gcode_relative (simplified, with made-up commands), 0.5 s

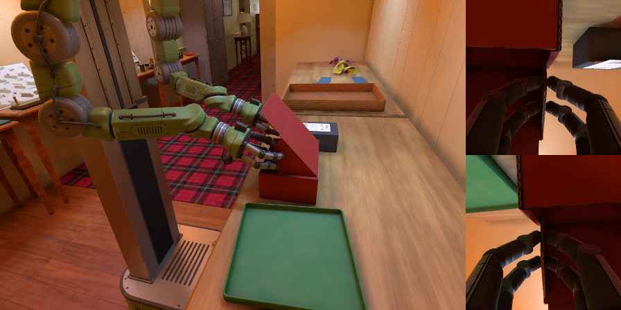R 480 -106 129, 92 -2 -38, 4 100 3, 0, tips 19 -8 147, 18 6 147, -18 6 146, -18 -8 146. L 471 105 134, 93 1 -38, -1 100 -1, 4, tips 18 11 147, 18 -9 146, -18 -9 146, -18 10 146. Base. Camera 570 -697 466, -30 83 -47, 95 30 -8

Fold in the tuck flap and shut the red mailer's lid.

T1 G91 G1 X-0.5 Y0.3 Z0.3 A0.0 B0.0 C0.0 S0.6
T2 G91 G1 X-53.0 Y-17.9 Z53.4 A14.4 B6.7 C-11.5 S4.7
T2 M100 (thumb) 0.0 2.0 0.6
T2 M100 (middle) 0.0 -2.5 0.2
T2 M100 (ring) 0.0 1.2 1.1
